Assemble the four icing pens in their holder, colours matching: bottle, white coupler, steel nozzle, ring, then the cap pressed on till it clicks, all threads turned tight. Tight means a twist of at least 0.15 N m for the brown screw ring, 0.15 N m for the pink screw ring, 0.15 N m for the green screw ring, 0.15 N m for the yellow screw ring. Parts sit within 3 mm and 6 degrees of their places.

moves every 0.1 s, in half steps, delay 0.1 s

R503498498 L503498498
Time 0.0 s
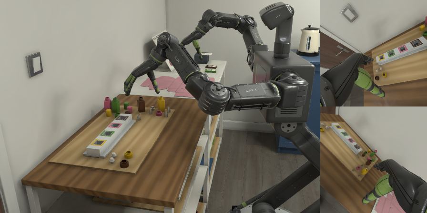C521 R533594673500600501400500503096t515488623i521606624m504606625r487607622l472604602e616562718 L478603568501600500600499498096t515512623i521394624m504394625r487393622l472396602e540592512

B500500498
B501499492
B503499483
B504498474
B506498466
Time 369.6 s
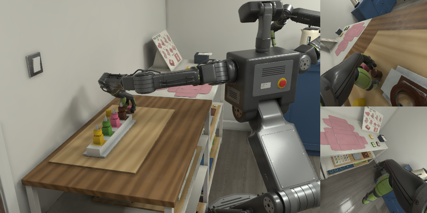C521 R653594733501600500466500594096t515488623i521606624m504606625r487607622l472604602e726562673 L451663659500600500428500430036t515478624i523426625m506427625r490460566l479461559e479601592

Li500499500
hold
Lt500496500i500506499m500504500
L501498502i500505500
Li500505500m500505500
L501498502t500497500i500504500m500505500
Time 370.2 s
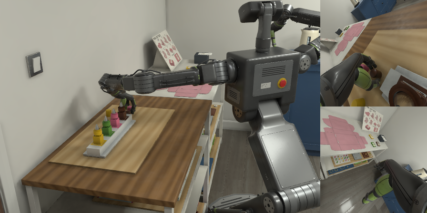C521 R653594733501600500466500594096t515488623i521606624m504606625r487607622l472604602e726562673 L451663659500600500428500430034t515478624i524430625m506428625r490460567l479461559e479601592

Lt500497500i500505500m500504500
Li500505500m500504500
Lt500497500i500505500m500504500
Lt500501500i500499500m500504500
Lm500505500
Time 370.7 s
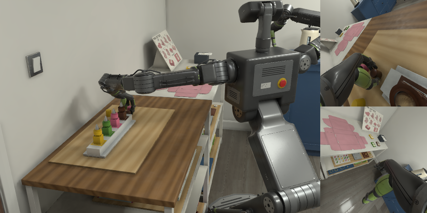C521 R653594733501600500466500594096t515488623i521606624m504606625r487607622l472604602e726562673 L451663659500600500428500430026t515475624i524435626m506434625r490460567l479461559e479601592

Lt500498500i500502500m500501500r500500499
Lt501491499i500506499m500501499r500500498l500500499
Lt501489498m500501499r500500497l500500497
L502494499t500492499r500500497
L502474499t500492498m500504498r500500497l501499497
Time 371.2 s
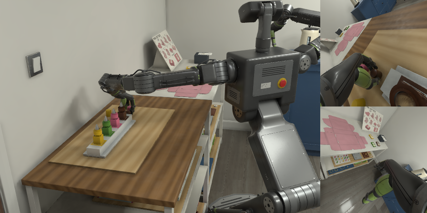C521 R653594733501600500466500594096t515488623i521606624m504606625r487607622l472604602e726562673 L451663659500600500428500430024t515475624i524436626m506436625r490460565l479461558e479601592

L500452500t501491498i499506498r500500497
L502434499r500500497l501499498
L501424497t502489498i499507499m500505499r500500497l500500498
L499418491500494500500l500500498
L499414484500488500500t502488497i498507498r500499497l500500498
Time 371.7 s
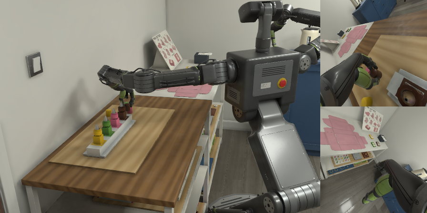C521 R653594733501600500466500594096t515488623i521606624m504606625r487607622l472604602e726562673 L451651659500600500428500430023t515475624i524436625m506436625r490460560l479460554e480599590

L498412468500484500500m500505498l500499498
L494412451500480500500
L490430427500478500500t501487497r500499499l500499499
L486452411500478500500m500505498l500499499e521490435
L487470417499482498500r499499499e522496447
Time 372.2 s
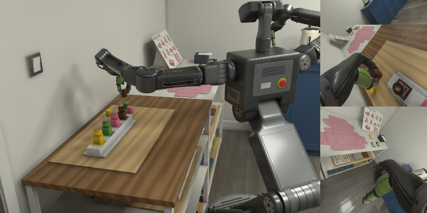C521 R653594733501600500466500594096t515488623i521606624m504606625r487607622l472604602e726562673 L449629648500600500440500420023t515474624i524437626m506436625r490459557l478459552e483595580

L490486439499488498500t502486497r499499499e518500462
L496500466i499508498m499506498
L499510488500498500500r500499499
L500512500
L501510502
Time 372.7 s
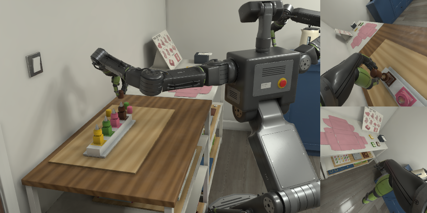C521 R653594733501600501466500594096t515488623i521606624m504606625r487607622l472604602e726562673 L447626634500600501448501414023t515474624i524436626m506437625r490458556l478458551e487594570

L501506502t501485496
L501504502
L501502502
hold
L503500501
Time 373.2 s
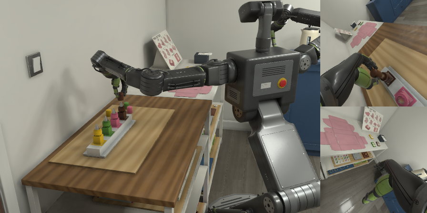C521 R653594733501600501466500594096t515488623i521606624m504606625r487607622l472604602e726562673 L447628634500600501448501414022t515474624i524436626m506436625r490457556l478458551e487594570

hold
hold
hold
L501504502501500497500
L501512502
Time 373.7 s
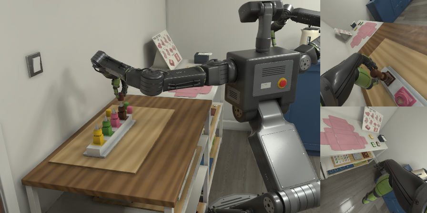C521 R653594733501600501466500594096t515488623i521606624m504606625r487607622l472604602e726562673 L447629633501600501448501414022t515474624i524436626m506436625r490457556l478458551e487594570

L502518503501500497500
L501520502
L501520502
L501520502
L501518502
